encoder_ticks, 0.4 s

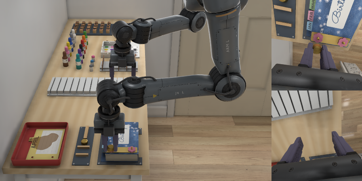R joints -11 11 -37 114 15 -99 -67, 296 -85 123, 0 1 -100, -100 0 0, 75. L joints -18 -1 5 110 3 -91 82, 321 279 78, 0 0 -100, -100 -1 0, 22. Torso joints 678. Base. Camera 232 1183 872, 1 -84 -54, -100 -1 1
1925,2174,1628,3347,2220,922,1286,75,1838,2032,2105,3297,2087,1008,2978,22,678,0,0,2048

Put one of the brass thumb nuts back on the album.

1925,2174,1628,3347,2220,923,1287,75,1837,2042,2075,3294,2096,1011,3001,0,678,0,0,2048
